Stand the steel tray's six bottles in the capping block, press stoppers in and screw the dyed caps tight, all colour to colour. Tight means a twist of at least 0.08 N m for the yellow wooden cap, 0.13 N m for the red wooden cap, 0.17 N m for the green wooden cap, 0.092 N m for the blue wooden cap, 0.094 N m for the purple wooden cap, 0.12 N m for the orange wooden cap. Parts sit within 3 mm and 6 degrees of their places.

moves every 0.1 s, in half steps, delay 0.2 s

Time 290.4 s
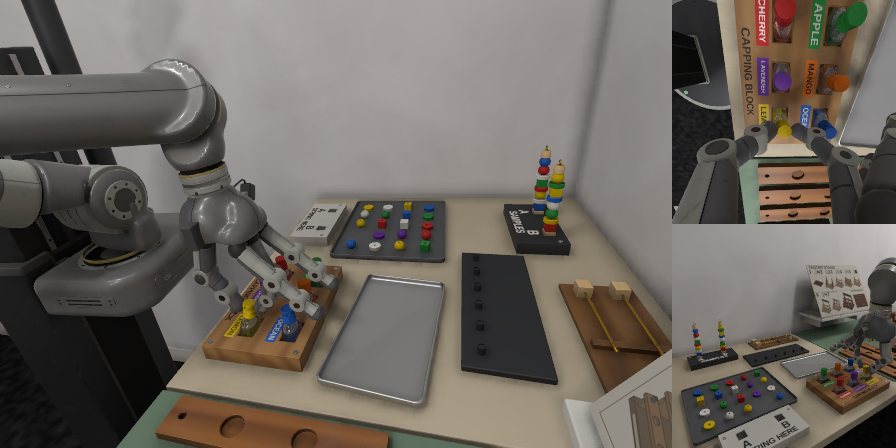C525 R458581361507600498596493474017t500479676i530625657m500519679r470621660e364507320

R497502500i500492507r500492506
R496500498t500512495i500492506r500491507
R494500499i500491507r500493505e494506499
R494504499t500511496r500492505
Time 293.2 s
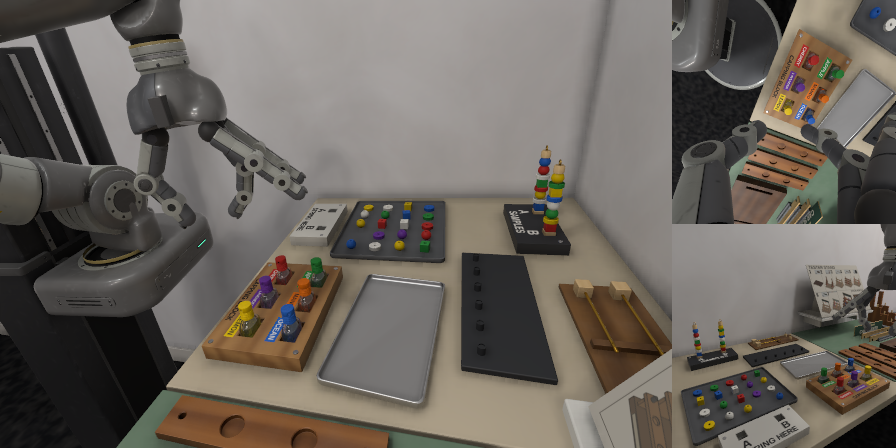C525 R451545366503600501599497513045t500465676i530624658m500533678r470624657e363501324

hold
hold
Ri500502498
hold
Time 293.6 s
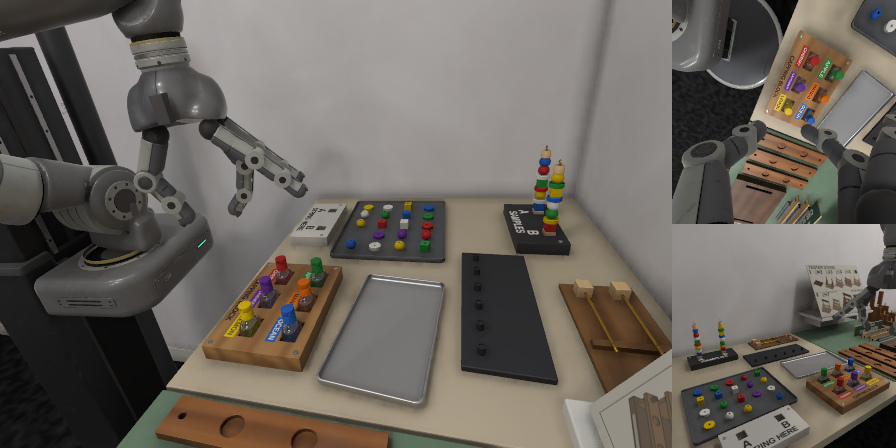C525 R451545367503600500599497513045t500465676i530623658m500533678r470625657e363501324

hold
hold
hold
hold
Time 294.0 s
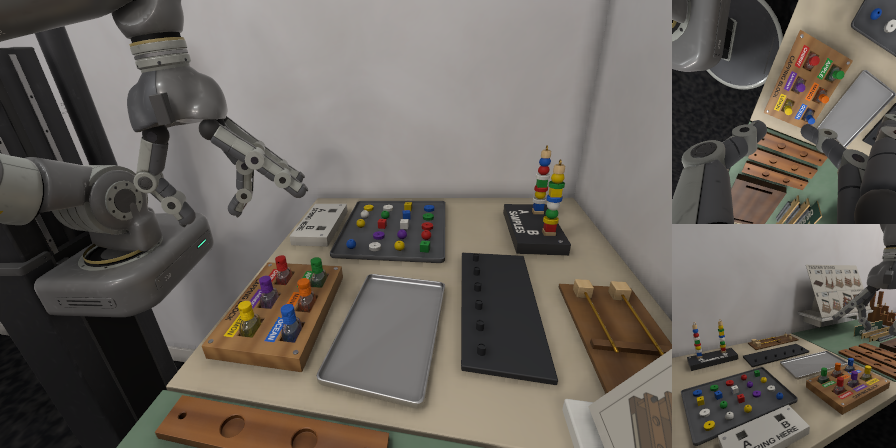C525 R451545367503600500599497513045t500465676i530623659m500533678r470625657e363501324

hold
hold
hold
hold
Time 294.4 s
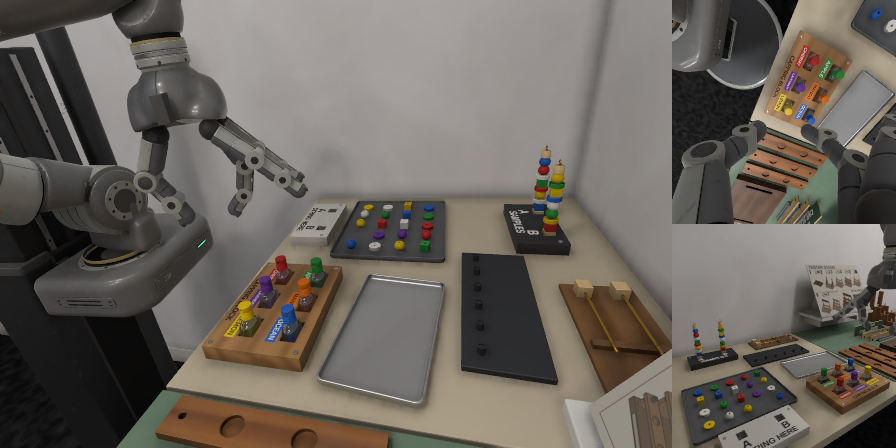C525 R451545367503600500599497513045t500465676i530623659m500533678r470625657e363501324

done
